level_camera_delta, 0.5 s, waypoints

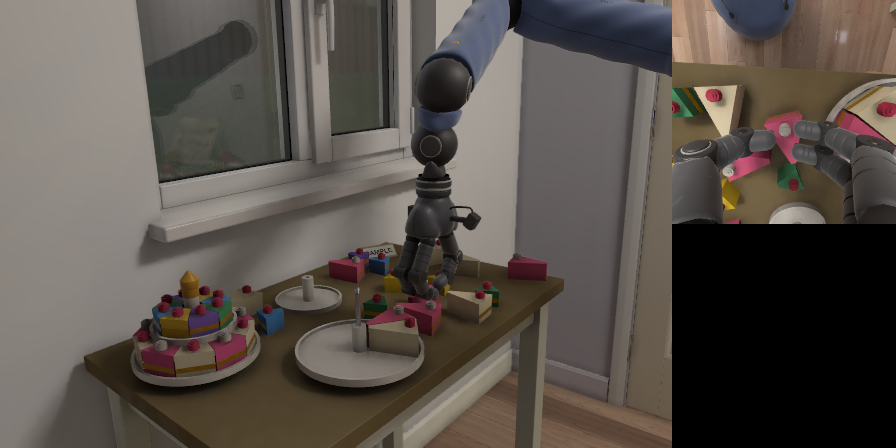R 156 370 915, -2 100 -1, -69 -2 -72, 19, tips 0 -21 158, 15 20 160, -15 20 160. Base. Camera 441, -1 25 97, 100 4 0

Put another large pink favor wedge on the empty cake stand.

R500517502500502499499t500501500i500500500m500500500 B500500500
